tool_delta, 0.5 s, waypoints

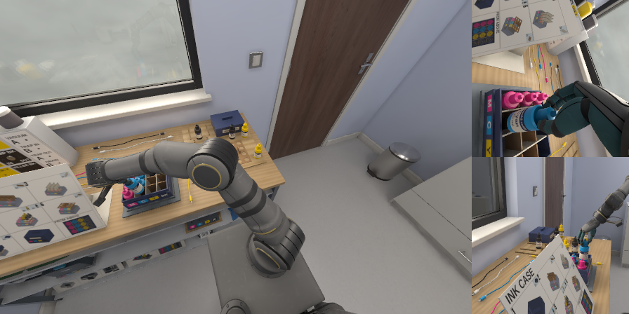R -415 526 311, 12 97 21, -84 -1 54, 15, tips 12 26 105, 20 54 105, 6 53 105. Base. Camera 710, 0 78 63, 100 0 0

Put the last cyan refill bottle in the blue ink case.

R503499522500504500485t502513495i499494499m500493497 B500501500
